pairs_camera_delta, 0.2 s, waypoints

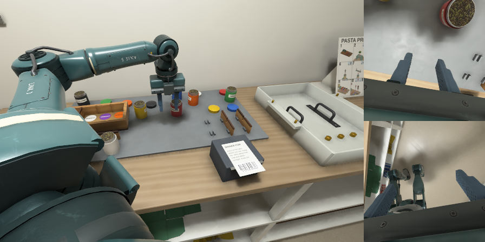R 453 57 15, 0 78 63, 71 44 -55, 110. L -49 -53 610, -1 76 65, 98 -12 15, 44. Base. Head 45 39. Camera 455, 0 -78 -63

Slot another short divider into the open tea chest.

R: position x=+0 y=+0 z=+0 rotation rx=+0.0 ry=+0.0 rz=+0.1 | L: position x=+57 y=+0 z=+0 rotation rx=-0.5 ry=+0.3 rz=-0.4 | base forward=+0 left=+0 turn_left=+0.0
